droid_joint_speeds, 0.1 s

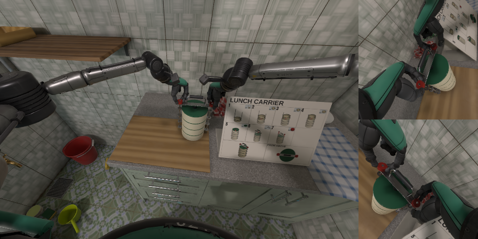R joints 111 30 -123 92 -105 43 -122, 567 -73 1139, 0 0 -100, 97 26 0, 30, tips 15 24 125, 24 69 126, 6 69 125, -10 40 66, -22 40 58. L joints 83 39 -86 85 83 -52 4, 566 78 1143, -1 -1 -100, -73 68 0, 18, tips 15 -30 124, 23 -62 126, 6 -64 125, -11 -43 56, -22 -42 51. Torso joints 444. Base. Head 8 45. Camera 81 11 1506, 70 10 -71, 14 -99 0

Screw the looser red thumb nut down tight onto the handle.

[-0.23, 0.20, 0.25, -0.21, 0.89, -0.31, -1.96, 0.69, 0.000, 0.000, 0.000, 0.000, 0.000, 0.000, 0.000, 0.000, 0.000, 0.000, 0.000, 0.000, 0.000, 0.000, 0.000, 0.00, 0.00, 0.00, 0.00, 0.00, 0.00, 0.00, 0.97, 0.000, 0.000, 0.000, 0.000, 0.000, 0.000, 0.000, 0.000, 0.000, 0.000, 0.000, 0.000, 0.000, 0.000, 0.000, 0.000, 0.000, 0.000, 0.00, 0.00, 0.00]
